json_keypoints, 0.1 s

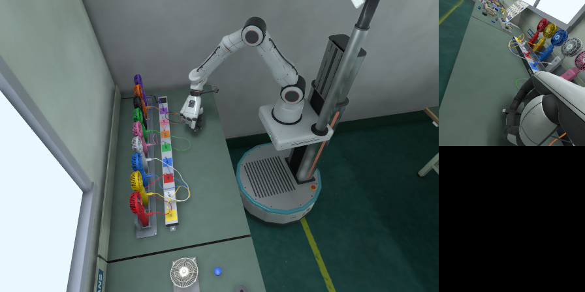R 556 -112 15, -4 9 -99, 58 81 5, 0, tips 25 52 154, 26 80 156, 9 62 92, -14 58 82, -31 59 74. Base. Camera 688 956 1137, -15 -62 -77, -97 25 -1
{"arm": {"points": [561.5, -122.8, 133.9, 550.6, -119.8, 14.0, 562.3, -103.6, 15.1], "thumb": [24.5, 52.1, 153.6], "index": [25.8, 80.3, 156.1], "middle": [9.3, 62.2, 91.6], "ring": [-14.3, 58.4, 81.6], "little": [-30.7, 58.8, 73.8]}, "base": [0.0, 0.0, 0.000]}

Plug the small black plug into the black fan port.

{"arm": {"points": [561.5, -122.7, 133.7, 550.3, -119.7, 13.8, 562.2, -103.2, 14.8], "thumb": [25.4, 59.8, 150.0], "index": [27.2, 71.5, 151.9], "middle": [9.3, 64.2, 89.6], "ring": [-14.3, 60.4, 79.6], "little": [-30.2, 58.7, 73.5]}, "base": [0.0, 0.1, 0.000]}
